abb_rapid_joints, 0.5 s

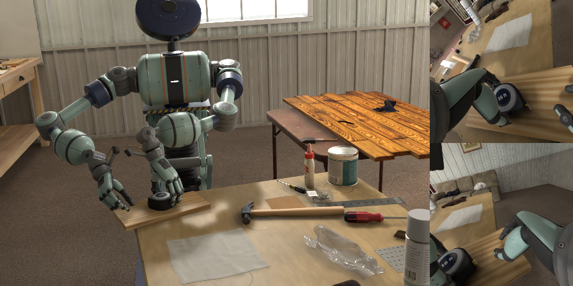R joints 56 54 -75 100 -144 29 -82, 624 -180 750, 20 68 -71, 96 -28 1, 12, tips 15 27 124, 16 66 125, 6 43 74, -10 41 66. L joints 72 -4 -81 65 44 -103 115, 580 -65 748, -11 -13 -99, -64 -75 17, 68, tips 13 -7 124, 22 -90 125, 4 -90 125, -12 -83 122. Torso joints 278. Camera 2137 18 1411, -95 6 -30, 8 99 -6
T_ROB_R: MoveAbsJ [55.5,54.2,-74.9,99.8,-144.4,28.9,-82.2], vmax, fine, tool0;
T_ROB_R: g_MoveTo 12.4;
T_ROB_R: Set_thumb [15.2,27.4,124.0];
T_ROB_R: Set_index [15.6,66.2,125.2];
T_ROB_R: Set_middle [6.3,43.3,73.6];
T_ROB_R: Set_ring [-10.0,40.5,65.7];
T_ROB_L: MoveAbsJ [72.1,-4.2,-81.3,65.3,44.3,-103.3,114.5], vmax, fine, tool0;
T_ROB_L: g_MoveTo 67.6;
T_ROB_L: Set_thumb [12.7,-7.2,124.1];
T_ROB_L: Set_index [21.7,-89.6,125.2];
T_ROB_L: Set_middle [4.5,-90.2,125.1];
T_ROB_L: Set_ring [-12.4,-83.1,121.6];
Set_torso [278.1];

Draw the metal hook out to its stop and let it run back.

T_ROB_R: MoveAbsJ [59.1,61.3,-75.8,106.0,-138.4,29.5,-84.5], vmax, fine, tool0;
T_ROB_R: g_MoveTo 39.5;
T_ROB_R: Set_thumb [15.2,8.9,124.1];
T_ROB_R: Set_index [15.6,84.0,125.3];
T_ROB_R: Set_middle [6.3,43.0,73.3];
T_ROB_R: Set_ring [-10.0,40.6,65.8];
T_ROB_L: MoveAbsJ [76.4,-3.5,-85.7,66.4,51.0,-101.8,116.9], vmax, fine, tool0;
T_ROB_L: g_MoveTo 72.7;
T_ROB_L: Set_thumb [12.7,-4.5,124.1];
T_ROB_L: Set_index [21.9,-93.4,125.1];
T_ROB_L: Set_middle [4.5,-93.7,125.1];
T_ROB_L: Set_ring [-12.4,-86.5,121.6];
